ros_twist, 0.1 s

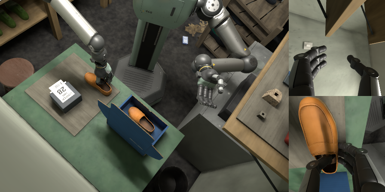R 453 -196 47, 9 15 -98, -87 49 0, 2, tips 0 -11 144, 23 10 146, 0 9 146, -23 6 146. L 614 270 492, 91 12 41, -42 13 90, 55, tips 0 37 145, 23 -36 147, 0 -36 147, -23 -36 147. Base. Camera 1019 -38 1197, -43 7 -90, -21 96 17

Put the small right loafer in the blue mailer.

right_twist: {linear: {x: -0.003, y: -0.001, z: 0.019}, angular: {x: 0.00, y: 0.00, z: 0.00}}
right_gripper: {position: 0.000}
right_thumb: {thumb_x: 0.000, thumb_y: 0.000, thumb_z: 0.000}
right_index: {index_x: 0.000, index_y: 0.000, index_z: 0.000}
right_middle: {middle_x: 0.000, middle_y: 0.000, middle_z: 0.000}
right_ring: {ring_x: 0.000, ring_y: 0.000, ring_z: 0.000}
left_twist: {linear: {x: 0.000, y: 0.000, z: 0.000}, angular: {x: 0.00, y: 0.00, z: 0.00}}
left_gripper: {position: 0.055}
left_thumb: {thumb_x: 0.000, thumb_y: 0.000, thumb_z: 0.000}
left_index: {index_x: 0.000, index_y: 0.000, index_z: 0.000}
left_middle: {middle_x: 0.000, middle_y: 0.000, middle_z: 0.000}
left_ring: {ring_x: 0.000, ring_y: 0.000, ring_z: 0.000}
cmd_vel: {linear: {x: 0.000, y: 0.000}, angular: {z: 0.00}}
